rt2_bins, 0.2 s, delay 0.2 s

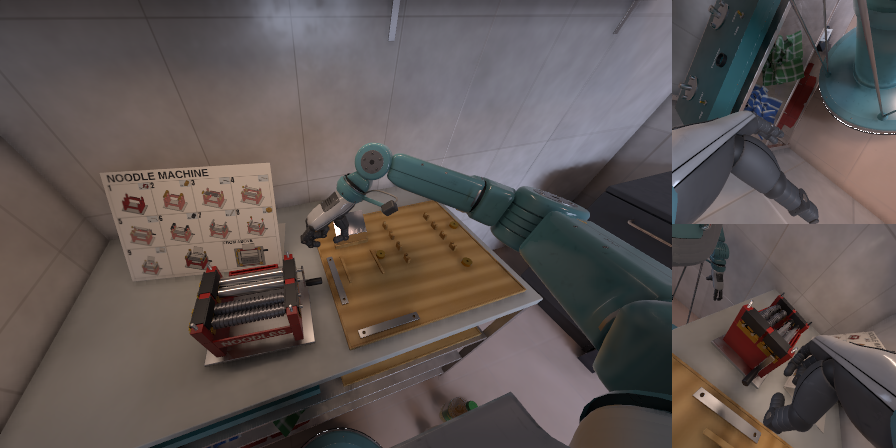R 493 -107 958, 1 1 -100, 2 100 1, 18, tips 17 22 107, 17 67 108, 6 44 74. L 25 337 610, -38 27 -89, -88 21 43, 96, tips 15 12 123, 21 -106 124, 4 -106 125. Base. Head -17 43. Camera 150 -25 1360, 69 -22 -69, -30 -95 0

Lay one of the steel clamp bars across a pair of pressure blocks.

0 127 123 103 128 128 128 222 128 130 129 128 129 129 128 127 128 128 128 128 128 128 128 0 128 128 128 128 128 128 128 128 128 128 128 128 128 128
